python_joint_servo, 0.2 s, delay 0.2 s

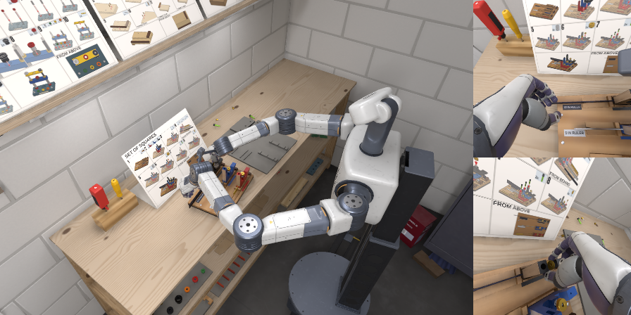R joints 79 5 -85 58 42 -94 100, 697 -60 94, 0 0 -100, 67 -74 0, 10, tips 15 29 124, 16 63 126, 6 44 68, -10 39 60, -22 39 55. L joints 86 36 -87 76 76 -62 67, 690 154 147, -13 -40 -91, -94 -25 24, 18, tips 15 -31 124, 21 -64 125, 4 -63 125, -12 -64 122, -27 -66 110. Torso joints 728. Base. Camera 172 970 1253, 26 -67 -70, -93 -36 -1
right.servo_j([1.383, 0.089, -1.485, 1.007, 0.742, -1.639, 1.740])
right.gripper.move(0.010)
right.move_thumb(0.015, 0.029, 0.124)
right.move_index(0.016, 0.063, 0.126)
right.move_middle(0.006, 0.044, 0.068)
right.move_ring(-0.010, 0.039, 0.060)
right.move_little(-0.022, 0.039, 0.055)
left.servo_j([1.500, 0.631, -1.525, 1.335, 1.321, -1.084, 1.172])
left.gripper.move(0.018)
left.move_thumb(0.015, -0.031, 0.124)
left.move_index(0.021, -0.064, 0.125)
left.move_middle(0.004, -0.063, 0.125)
left.move_ring(-0.012, -0.064, 0.122)
left.move_little(-0.027, -0.066, 0.110)
torso.move(0.728)
base.move(0.000, 0.000, 0.000)

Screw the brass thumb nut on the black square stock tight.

right.servo_j([1.390, 0.374, -1.517, 1.303, 0.902, -1.101, 0.956])
right.gripper.move(0.014)
right.move_thumb(0.015, 0.026, 0.124)
right.move_index(0.016, 0.068, 0.126)
right.move_middle(0.006, 0.043, 0.072)
right.move_ring(-0.010, 0.040, 0.064)
right.move_little(-0.021, 0.039, 0.057)
left.servo_j([1.500, 0.631, -1.524, 1.334, 1.323, -1.083, 1.170])
